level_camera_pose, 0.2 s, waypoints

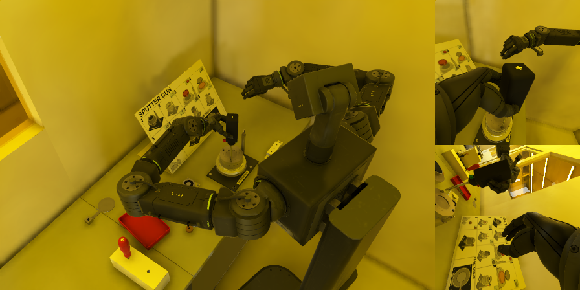R 119 974 1123, -63 75 19, -72 -47 -52, 16, tips 13 25 105, 19 54 105, 6 54 105, -8 34 55, -17 32 50. L 49 969 929, 77 64 -7, -8 -1 -100, 37, tips 12 -15 104, 20 -64 105, 5 -64 105, -9 -36 47, -18 -35 43. Base. Camera 1249, 0 75 66, 100 0 0
R530744531437575519428453448016t500500500i500500500m500500500r500500500l500500500 L512742482577564493492499400037t500500500i500500500m500500500r500500500l500500500 B500500500

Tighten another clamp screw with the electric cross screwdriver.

Rt500499499m500501500l499500500 L512743483577564493492499400021t503477494i499514497m500510497r500501500
